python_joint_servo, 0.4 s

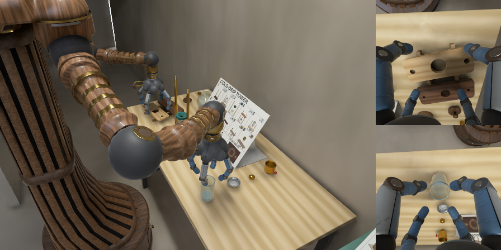R joints 85 83 -114 124 70 -74 -1, 471 -435 868, 0 0 -100, 71 71 0, 76, tips 0 -48 179, 48 0 178, 0 48 179, -47 0 178. L joints 79 50 -112 126 46 -98 7, 465 261 798, 0 0 -100, -72 70 0, 150, tips 0 85 179, 85 0 179, 0 -85 179, -85 0 179. Torso joints 370. Base. Camera 91 -1104 1642, 32 75 -58, 92 -39 0
right.servo_j([1.481, 1.454, -1.997, 2.172, 1.219, -1.292, -0.022])
right.gripper.move(0.076)
right.move_thumb(0.000, -0.048, 0.179)
right.move_index(0.048, 0.000, 0.178)
right.move_middle(0.000, 0.048, 0.179)
right.move_ring(-0.047, 0.000, 0.178)
left.servo_j([1.386, 0.881, -1.949, 2.196, 0.808, -1.713, 0.119])
left.gripper.move(0.150)
left.move_thumb(0.000, 0.085, 0.179)
left.move_index(0.085, 0.000, 0.179)
left.move_middle(0.000, -0.085, 0.179)
left.move_ring(-0.085, 0.000, 0.179)
torso.move(0.370)
base.move(0.000, 0.000, 0.000)

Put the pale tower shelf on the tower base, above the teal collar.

right.servo_j([1.478, 1.453, -1.997, 2.175, 1.216, -1.294, -0.015])
right.move_index(0.047, 0.000, 0.178)
right.move_ring(-0.047, 0.000, 0.179)
left.servo_j([1.388, 0.882, -1.950, 2.192, 0.807, -1.709, 0.115])
left.gripper.move(0.151)
